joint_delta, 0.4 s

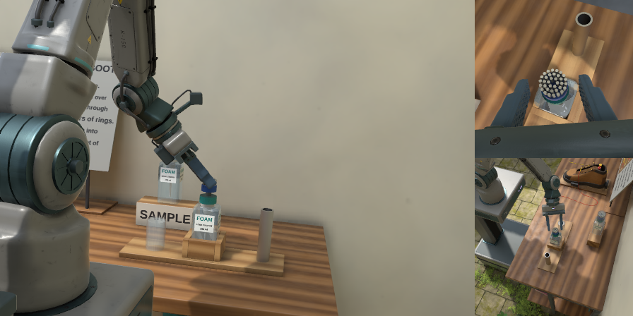R joints 9 21 12 127 101 -43 132, 513 -127 175, 30 -60 -74, -90 -44 -1, 53. Torso joints 506. Base. Camera -476 -312 396, 98 12 -17, 14 -99 8

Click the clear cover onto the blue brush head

R456446546517591459461508 B500500500
